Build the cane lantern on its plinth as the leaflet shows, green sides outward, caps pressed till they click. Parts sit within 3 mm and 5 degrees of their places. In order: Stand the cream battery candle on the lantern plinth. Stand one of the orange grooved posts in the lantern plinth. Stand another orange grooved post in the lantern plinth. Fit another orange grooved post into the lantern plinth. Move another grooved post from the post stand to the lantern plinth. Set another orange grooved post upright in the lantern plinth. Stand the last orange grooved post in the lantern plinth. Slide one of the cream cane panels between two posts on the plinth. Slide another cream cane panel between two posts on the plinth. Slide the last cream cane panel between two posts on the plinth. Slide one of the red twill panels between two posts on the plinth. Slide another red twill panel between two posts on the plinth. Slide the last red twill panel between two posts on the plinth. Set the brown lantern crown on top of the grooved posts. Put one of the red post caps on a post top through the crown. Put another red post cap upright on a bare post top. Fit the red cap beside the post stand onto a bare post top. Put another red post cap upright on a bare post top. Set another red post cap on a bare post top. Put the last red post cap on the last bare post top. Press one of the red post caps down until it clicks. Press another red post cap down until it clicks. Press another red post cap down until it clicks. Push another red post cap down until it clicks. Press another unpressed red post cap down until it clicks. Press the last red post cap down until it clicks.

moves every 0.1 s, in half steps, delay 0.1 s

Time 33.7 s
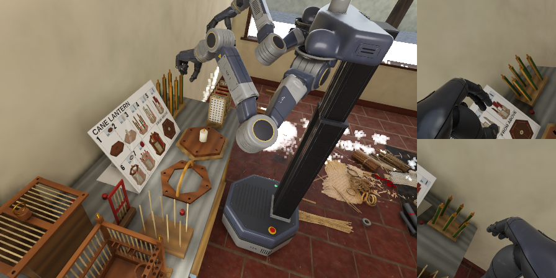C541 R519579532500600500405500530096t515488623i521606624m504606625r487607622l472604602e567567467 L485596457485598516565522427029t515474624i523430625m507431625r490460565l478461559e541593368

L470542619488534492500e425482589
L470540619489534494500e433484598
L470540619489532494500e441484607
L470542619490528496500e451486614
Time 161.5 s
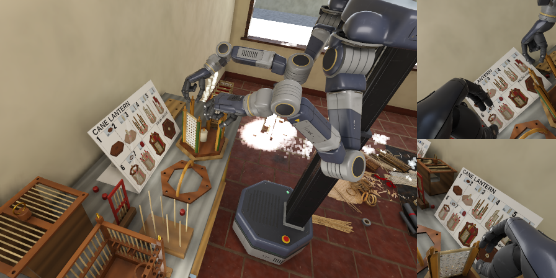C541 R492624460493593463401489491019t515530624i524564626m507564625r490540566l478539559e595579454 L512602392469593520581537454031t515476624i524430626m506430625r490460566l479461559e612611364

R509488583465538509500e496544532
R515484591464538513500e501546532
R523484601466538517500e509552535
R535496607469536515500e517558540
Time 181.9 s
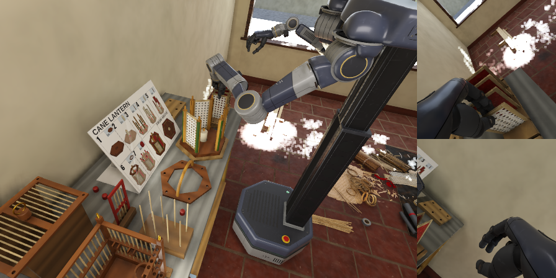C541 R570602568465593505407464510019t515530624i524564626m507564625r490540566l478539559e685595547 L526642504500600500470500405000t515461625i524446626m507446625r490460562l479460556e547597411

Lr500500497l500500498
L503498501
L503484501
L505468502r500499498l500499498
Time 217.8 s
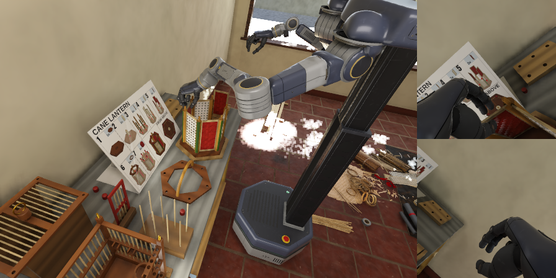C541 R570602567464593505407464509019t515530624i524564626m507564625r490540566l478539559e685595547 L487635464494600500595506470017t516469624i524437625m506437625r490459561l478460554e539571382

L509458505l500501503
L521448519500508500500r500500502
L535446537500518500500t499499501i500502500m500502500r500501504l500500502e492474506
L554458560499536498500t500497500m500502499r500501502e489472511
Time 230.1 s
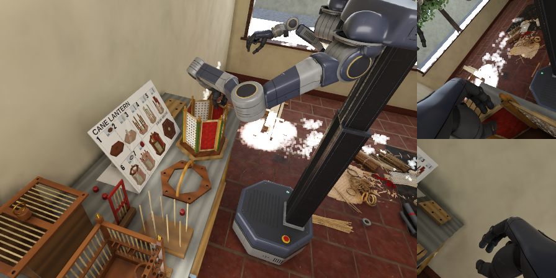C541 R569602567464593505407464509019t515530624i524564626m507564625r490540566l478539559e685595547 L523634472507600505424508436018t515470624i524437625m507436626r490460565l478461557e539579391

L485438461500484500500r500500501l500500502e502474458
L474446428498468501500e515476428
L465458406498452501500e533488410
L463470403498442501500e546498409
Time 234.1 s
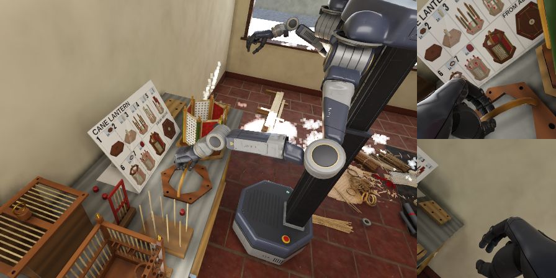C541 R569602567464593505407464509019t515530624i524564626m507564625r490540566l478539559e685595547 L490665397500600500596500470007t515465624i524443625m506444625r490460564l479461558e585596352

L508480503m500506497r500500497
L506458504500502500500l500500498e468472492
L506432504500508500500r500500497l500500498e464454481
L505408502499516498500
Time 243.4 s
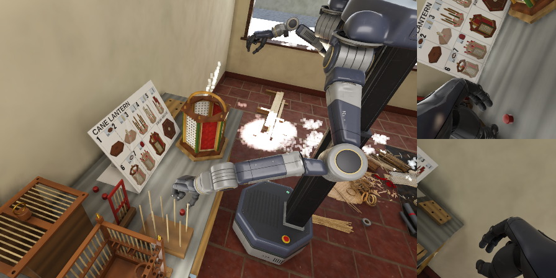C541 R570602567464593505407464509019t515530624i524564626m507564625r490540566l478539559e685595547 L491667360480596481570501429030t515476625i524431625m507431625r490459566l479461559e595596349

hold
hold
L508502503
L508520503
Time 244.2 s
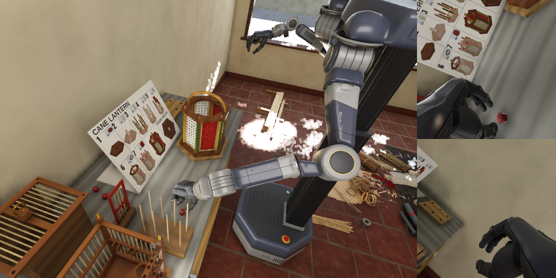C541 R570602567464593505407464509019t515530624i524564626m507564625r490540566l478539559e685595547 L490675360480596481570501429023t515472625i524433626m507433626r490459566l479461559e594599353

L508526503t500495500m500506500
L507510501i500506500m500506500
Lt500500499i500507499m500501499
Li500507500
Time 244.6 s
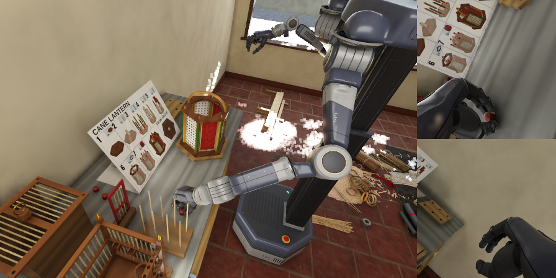C541 R570602568464593505407464509019t515530624i524564626m507564625r490540566l478539559e685595547 L490681360480596481570501429014t515469625i524440626m507438627r490459566l479461559e592601355

Lt500500499i500506500
Lt500496499i500500499m499503499
Lt501491498i499501498m499504499r500500499l500500499
Lt501487497i499503498m500506498r500500497l500500497
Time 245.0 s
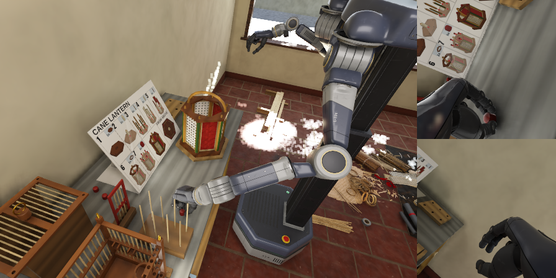C541 R570602568464593505407464510019t515530624i524564626m507564625r490540566l478539559e685595547 L490681360480596481570501429013t515470624i524445626m506438625r490459566l479461559e592602355

Li499504499m500506498
L507494501m500507498r500500497l501500497
L506478504r500500497
L507458512t500492498l501499498
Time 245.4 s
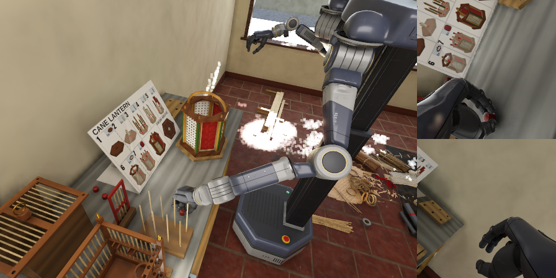C541 R570602567464593505407464509019t515530624i524564626m507564625r490540566l478539559e685595547 L490681360480596481570501429010t515467624i523445625m506438626r490460563l479461556e592601355

L512440534t500494498i500502499m500506497r500500497l500500498
L514430559l500500498
L517424582499502498500r500499497l500500498e481470480
L518420594t500491498l500499498e472468481
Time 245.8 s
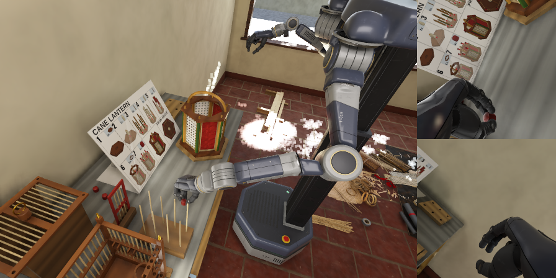C541 R570602567464593505407464509019t515530624i524564626m507564625r490540566l478539559e685595547 L491670367480596481570501429010t515468624i524445625m507439626r490460560l479460554e596598351

L518420599500504500500t500490497i499502499m499506497r500499498e467476488
L518420599t500491498m499506498r500499498l500499499
L521420600502504499500t499493498i499501499l500499499
L521420600502504499500m500506498r499499499
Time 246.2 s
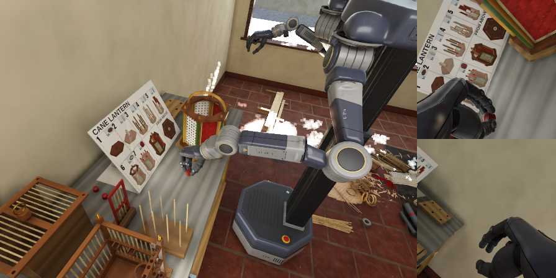C541 R570602568464593505407464510019t515530624i524564626m507564625r490540566l478539559e685595547 L494650390479596481569501427010t515467624i523445624m506438626r490458557l478459551e594592347

L521420600500504500500t499492498i500502500m500507497r499499499
L520420598500506500500t499494498i500502500m500506497e426476510
L518420599r500499500
L519420601500504500500
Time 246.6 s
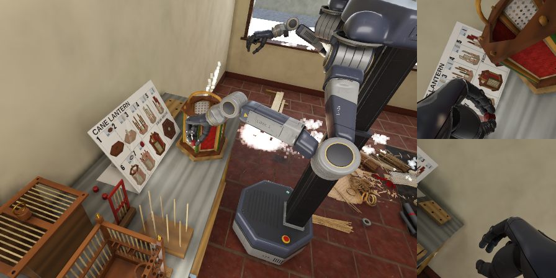C541 R570602567464593505407464509019t515530624i524564626m507564625r490540566l478539559e685595547 L497634408479596482566501425010t515467624i524445625m506438626r490457556l478458551e586590347

L521424600500504500500t500493498i500501500
L519432596
L516470578501502497500e436484534
L512508554
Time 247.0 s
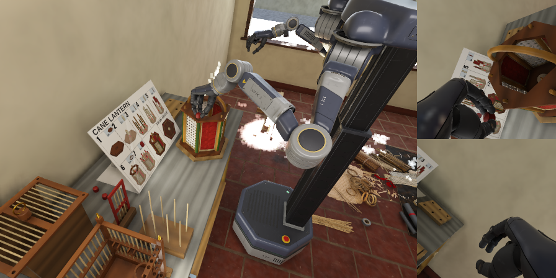C541 R570602567464593505407464509019t515530624i524564626m507564625r490540566l478539559e685595547 L500618429478596483565501424010t515467624i524446625m506439625r490457556l478458551e568585353

L508528525500502500500
L506532508
L505522502
hold
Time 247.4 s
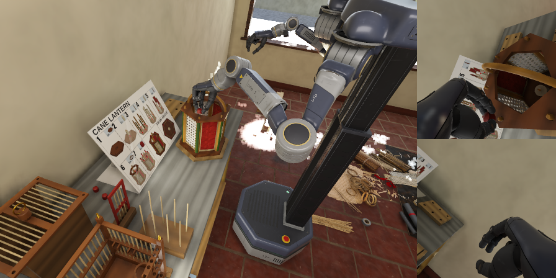C541 R569602567464593505407464509019t515530624i524564626m507564625r490540566l478539559e685595547 L501621436479596483564501423010t515467624i524446625m506439625r490457556l478458551e565587357

hold
hold
hold
hold
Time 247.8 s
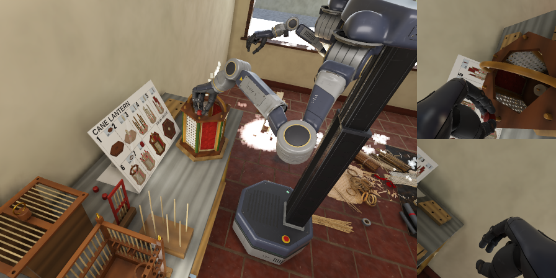C541 R570602567464593505407464509019t515530624i524564626m507564625r490540566l478539559e685595547 L501622436479596484564501423010t515467624i524446625m506439625r490457556l478458551e565587357

hold
L508502503
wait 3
L502506504
L502510504
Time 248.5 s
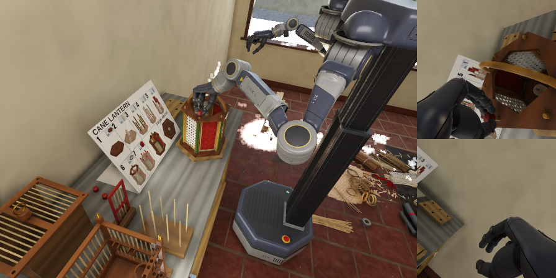C541 R570602567464593505407464509019t515530624i524564626m507564625r490540566l478539559e685595547 L501622436479596484564501423010t515467624i524446625m506439625r490457556l478458551e566587357

L502514504t499493498i499501499
L503516503
L505516502
L506516504t499495499m500504499
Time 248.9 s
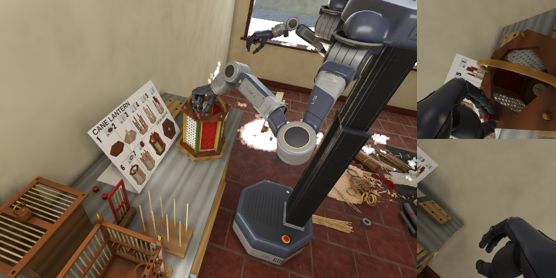C541 R570602567464593505407464509019t515530624i524564626m507564625r490540566l478539559e685595547 L501625436479596484564501423010t515467624i523446624m506438625r490457556l478458551e567589358

L506512504t500498500m500502500
Lt500501500i500499500m500499500
L505504502t501502499i500498500m500498499
Lt500503499i500496500m500497499
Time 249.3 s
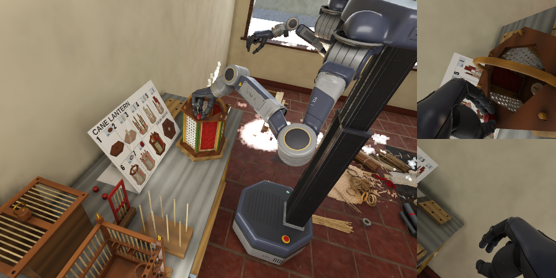C541 R570602567464593505407464509019t515530624i524564626m507564625r490540566l478539559e685595547 L501627436479596484564501423012t514468624i523445624m506438626r490457556l478458551e567590358

Lt500504500i500495500m500496500
Lt500504501i501490501r500502503l500501504
Lr500501503l500501503
L504494505i500494501r500502506l501502506
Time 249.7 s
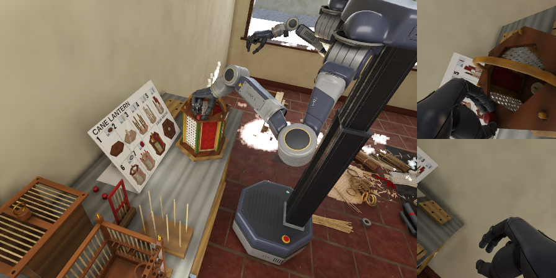C541 R570602567464593505407464509019t515530624i524564626m507564625r490540566l478539559e685595547 L501627436479596484564501423021t514472624i523439625m506434625r490458557l478459552e567590358

L504472505r500500504l500501503
L506444504r500500504l500500503e474464496
L505416502r500500502l500500502e466448493
L503398503r500500502e464442496
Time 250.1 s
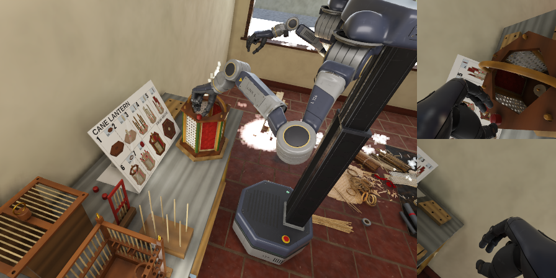C541 R570602567464593505407464509019t515530624i524564626m507564625r490540566l478539559e685595547 L501619436479596484564501423025t515474625i523433626m506433625r490459563l478460557e563583357

L504400505r500500502l501500501e465446500
L506414504l501500501e473456503
L506438504r500501501e485472500
L503460503r500501501e492482501
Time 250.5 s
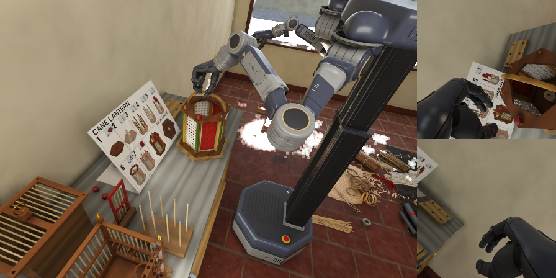C541 R570602567464593505407464509019t515530624i524564626m507564625r490540566l478539559e685595547 L501598436478596484564501423025t515474625i523433626m506433625r490459565l479461559e556572357

L503482503
hold
hold
B501501499
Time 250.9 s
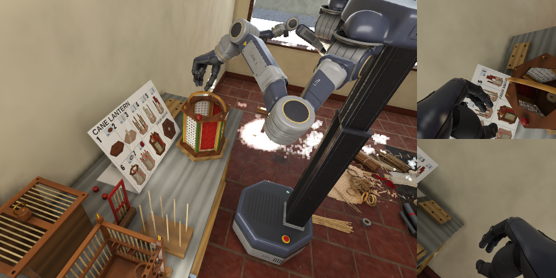C541 R570602567464593505407464509019t515530624i524564626m507564625r490540566l478539559e685595547 L501595436479596484564501423025t515474625i523433626m506433625r490460566l479461559e555571357

B506507489
R506504504 B515516471
B524526454
B529531445
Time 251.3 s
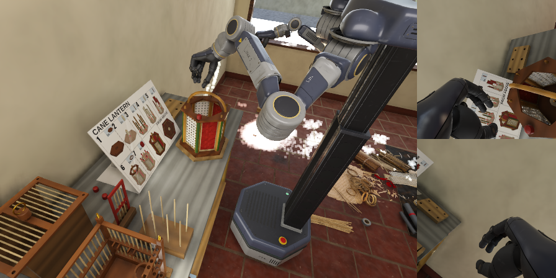C541 R575602570464593507409463517019t515530624i524564626m507564625r490540566l478539559e684595541 L496593445476596485557501418025t515474625i523433626m506433625r490460566l479461559e541571360

R476502490 B531534441
B529533444
R489498494 B523527455
B514516472
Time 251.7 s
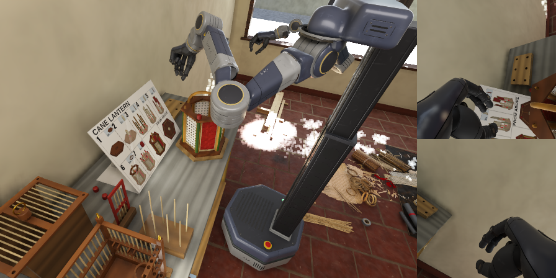C541 R573602570467594513412465531019t515530624i524564626m507564625r490540566l478539559e680595527 L475596459476597489544500410025t515474625i523433626m506433625r490460566l479461559e511572369

hold
hold
R515500505
hold
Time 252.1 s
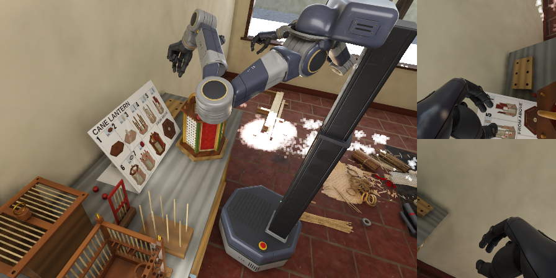C541 R577602571467593514413464533019t515530624i524564626m507564625r490540566l478539559e680595524 L477594462475596489542501409025t515474625i523433626m506433625r490460566l479461559e508572370

hold
hold
hold
hold
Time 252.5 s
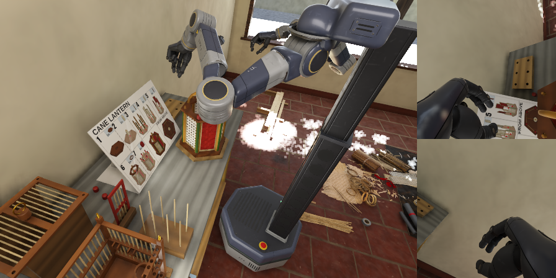C541 R575602571467594513412465533019t515530624i524564626m507564625r490540566l478539559e680595525 L475595461476596489542501409025t515474625i523433626m506433625r490460566l479461559e508572370

hold
hold
L490496476500496500500t500502500i500498500m500498500
L479494450500492500500
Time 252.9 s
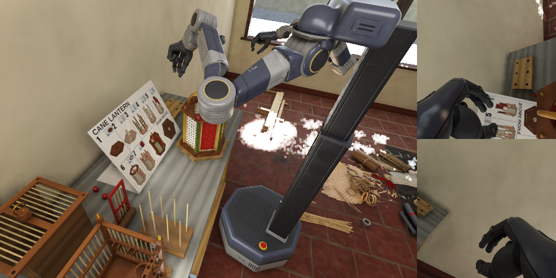C541 R576602571467593513413464533019t515530624i524564626m507564625r490540566l478539559e680595525 L475594460475596489543501410026t515474625i523433626m506433626r490460566l479461559e509572369

L470490424500488500500
L464488405499482503500e540500446
L458488392499476503500e546496444
L454492387497472503500e546500450
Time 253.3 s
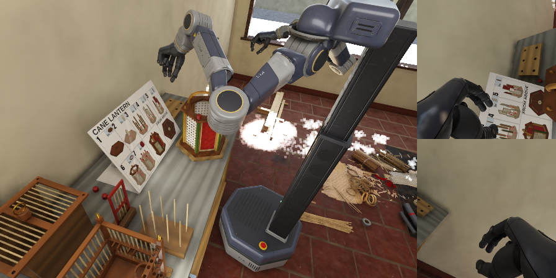C541 R576602571467593514413464533019t515530624i524564626m507564625r490540566l478539559e680595525 L467592440476596486554501416029t514476625i523431626m506431626r490460566l479461559e518572358

L452504388497466503500e546506459
L453518390497462503500e544512466
L455536393496456502500e541518474
L457554399494452502500e533524486
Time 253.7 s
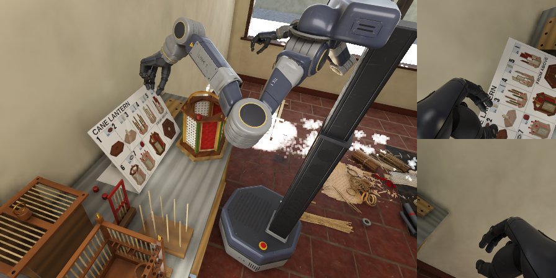C541 R576602571467593513413464533019t515530624i524564626m507564625r490540566l478539559e680595525 L457596415480595477576501435029t514476625i523431626m506431626r490460566l479461559e528575350

L461570408495448504500e528532495
L465582417493446505500
L468590425493446503500
L469596433494448502500
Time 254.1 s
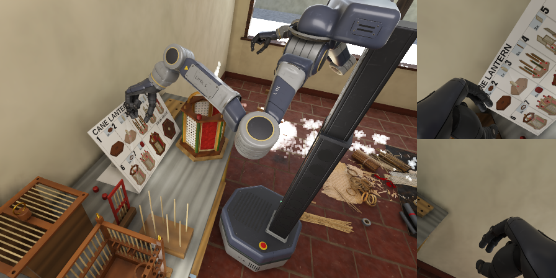C541 R576602571467593514413464533019t515530624i524564626m507564625r490540566l478539559e680595525 L450611398488594468594501465029t514476625i523431626m506431626r490460566l479461559e532581349

L471600436494452502500e500538526
L471602436494456501500e496532528
L470602435494460501500e493532529
L471602436496466502500e491528530
